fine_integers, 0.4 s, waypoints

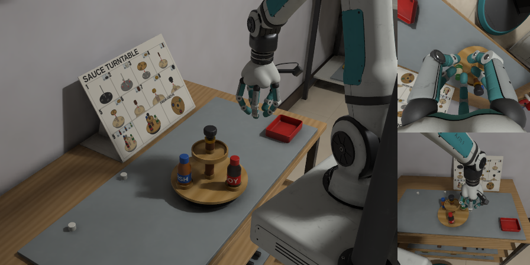R 466 -174 244, 0 0 -100, 13 99 0, 33, tips 0 -24 146, 23 -7 146, 14 20 147, -14 20 147, -23 -7 146. Base. Camera -256 758 931, 60 -58 -55, -70 -72 0
46630,-17354,24365,-2046,-31306,22,3301,0,-2446,14631,2345,-741,14638,1431,1993,14659,-1430,1992,14659,-2345,-741,14638,0,0,0

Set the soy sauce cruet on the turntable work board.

46227,-14513,23328,-6594,-30657,55,3347,0,-2484,14574,2361,-735,14635,1444,2027,14673,-1443,2027,14673,-2360,-735,14635,-12,-25,-1
